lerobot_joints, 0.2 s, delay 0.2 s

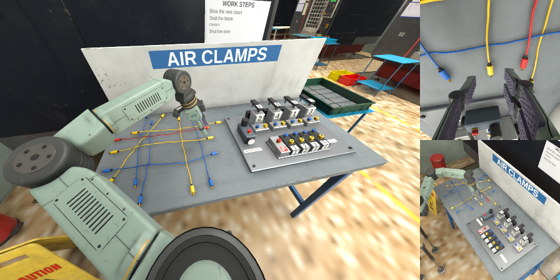R joints -61 102 79 103 69 78 -137, 745 -11 89, 16 -32 -93, 99 8 15, 45. Torso joints 612. Base. Head -4 44. Camera 238 -6 495, 72 -5 -69, -7 -100 0
{"j1.pos": -61.3, "j2.pos": 102.2, "j3.pos": 79.1, "j4.pos": 103.2, "j5.pos": 68.7, "j6.pos": 77.5, "j7.pos": -136.8, "grip.pos": 37, "t1.pos": 611.8, "forward.pos": 0.0, "left.pos": 0.0, "turn_left.pos": 0.0, "pan.pos": -3.9, "tilt.pos": 43.9}

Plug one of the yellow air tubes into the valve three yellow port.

{"j1.pos": -61.5, "j2.pos": 101.8, "j3.pos": 79.5, "j4.pos": 103.6, "j5.pos": 69.0, "j6.pos": 76.8, "j7.pos": -137.8, "grip.pos": 37, "t1.pos": 611.9, "forward.pos": 0.0, "left.pos": 0.1, "turn_left.pos": 0.0, "pan.pos": -4.0, "tilt.pos": 43.9}
